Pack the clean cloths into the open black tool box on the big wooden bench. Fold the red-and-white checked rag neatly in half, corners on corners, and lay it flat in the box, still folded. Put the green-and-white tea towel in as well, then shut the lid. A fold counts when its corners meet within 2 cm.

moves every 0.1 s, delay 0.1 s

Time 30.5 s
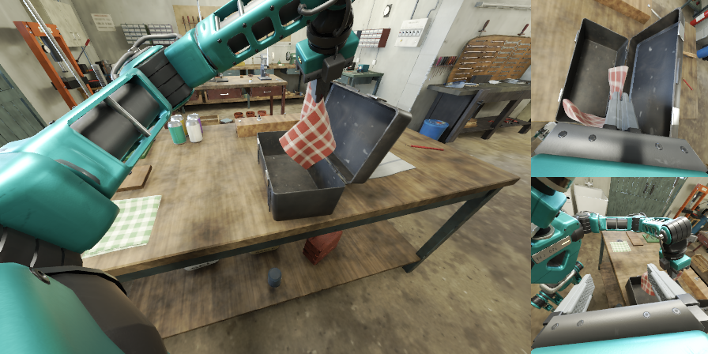C538 R558491291413547517497460592094e619519233 L532528363516581556594470517002e456515332

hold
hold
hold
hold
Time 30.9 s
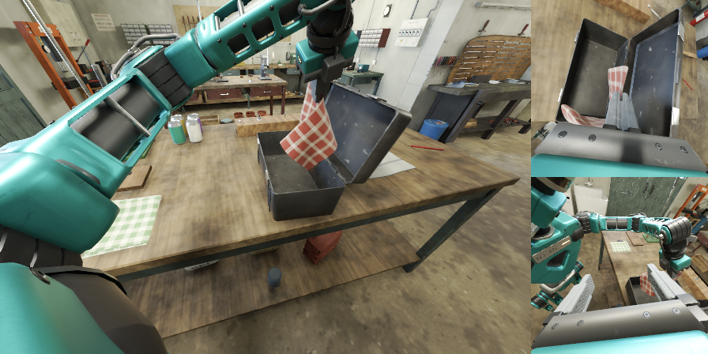C538 R558491291413547517497460592094e619519233 L532528363516581556594470517002e456515332

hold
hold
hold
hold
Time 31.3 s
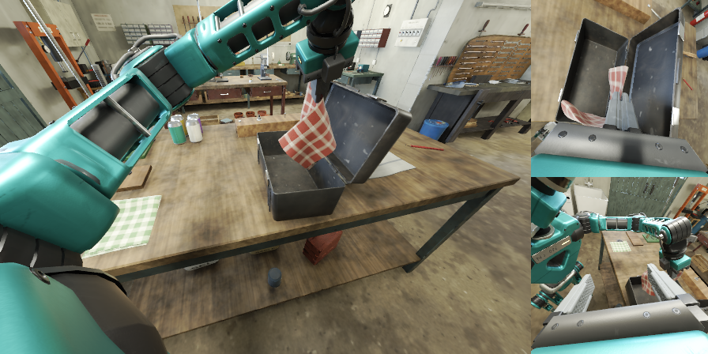C538 R558491291413547517497460592094e619519233 L532528363516581556594470517002e456515332

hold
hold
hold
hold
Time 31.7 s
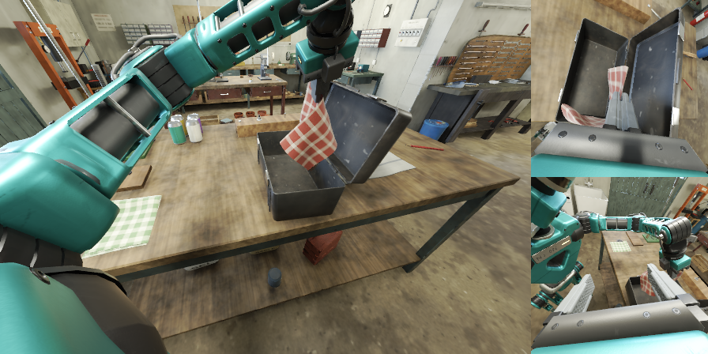C538 R558491291413547517497460592094e619519233 L532528363516581556594470517002e456515332

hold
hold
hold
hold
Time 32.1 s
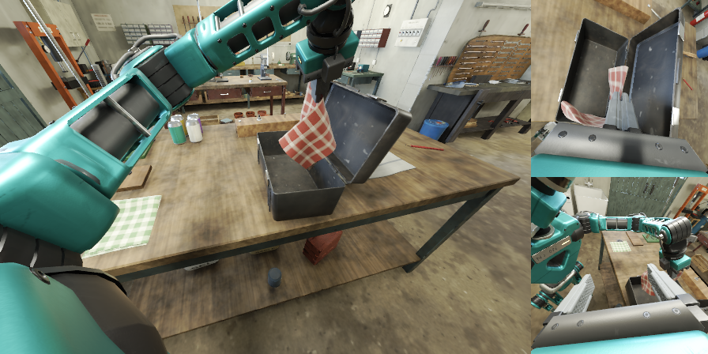C538 R558491291413547517497460592094e619519233 L532528363516581556594470517002e456515332

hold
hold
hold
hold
